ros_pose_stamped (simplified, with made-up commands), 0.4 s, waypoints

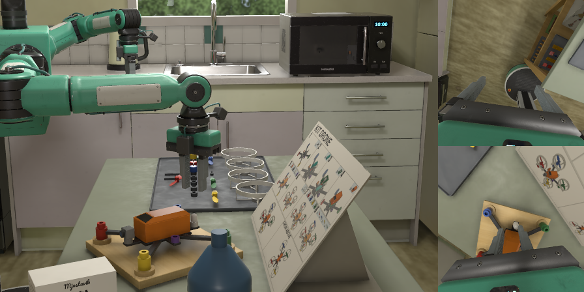R 435 -702 923, 0 0 -100, 73 -69 0, 31. L 417 276 1024, 0 0 -100, 0 -100 0, 110. Base. Camera 158 -2013 1341, 24 94 -24, 97 -25 -1
right_pose: {position: {x: 0.4353, y: -0.7018, z: 0.9229}, orientation: {x: -0.918, y: -0.396, z: 0.001, w: 0.002}}
right_gripper: {position: 0.0310}
left_pose: {position: {x: 0.4170, y: 0.2759, z: 1.0236}, orientation: {x: -1.000, y: 0.000, z: 0.001, w: 0.000}}
left_gripper: {position: 0.1100}
base: {forward: 0.0000, left: 0.0000, turn_left: 0.000}

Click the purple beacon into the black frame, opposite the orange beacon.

right_pose: {position: {x: 0.4676, y: -0.5787, z: 0.9206}, orientation: {x: -0.983, y: -0.181, z: 0.004, w: 0.000}}
left_pose: {position: {x: 0.4172, y: 0.2760, z: 1.0235}, orientation: {x: -1.000, y: 0.000, z: 0.001, w: -0.001}}
base: {forward: -0.0001, left: 0.0001, turn_left: 0.000}
